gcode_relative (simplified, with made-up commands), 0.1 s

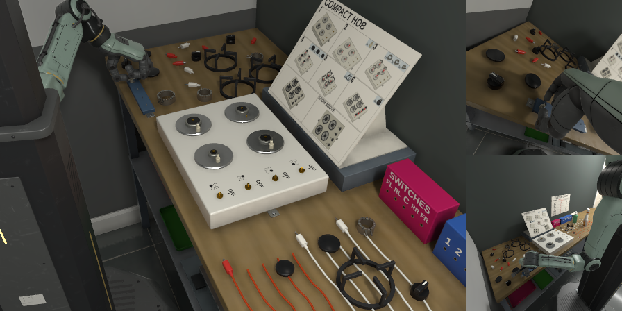R 456 -209 834, 0 0 -100, 12 -99 0, 9, tips 22 36 129, 23 76 131, 7 52 89, -13 49 80. Base. Camera -778 -315 1559, 76 -12 -64, -15 -99 1

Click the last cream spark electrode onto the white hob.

G91 G1 X0.0 Y0.0 Z0.0 A0.0 B0.0 C0.0 S2.2
